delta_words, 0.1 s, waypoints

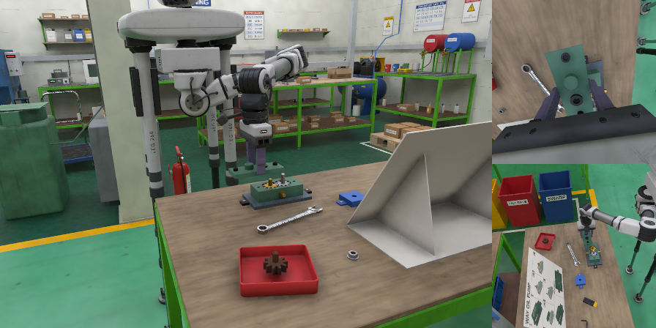R 18 293 865, 0 100 -1, -35 1 94, 56. Base. Camera 414, -1 31 95, 100 3 0

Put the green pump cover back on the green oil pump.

R right 54 down 4 away 52 tipaway 0 close 10 B500500500
